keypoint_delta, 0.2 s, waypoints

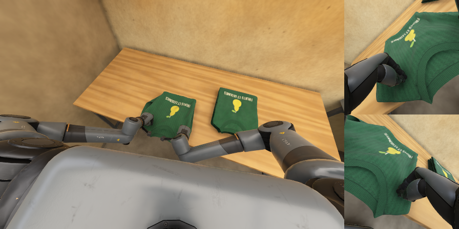R 56 710 227, -1 100 -1, 37 1 93, 0, tips 15 45 123, 24 50 125, 6 48 125, -13 48 121. L -146 712 306, -1 100 0, -37 0 -93, 0, tips 15 -45 123, 24 -49 125, 6 -50 125, -13 -48 121. Base. Head 9 62. Camera 733, 0 88 47, 100 0 0

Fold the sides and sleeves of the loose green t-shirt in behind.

R492502481501500500501500500t508538477i498474486m500487492r499501500 L492502482498500493501501502t509462477i498525487m500513493r500500500 B500500499 E500498
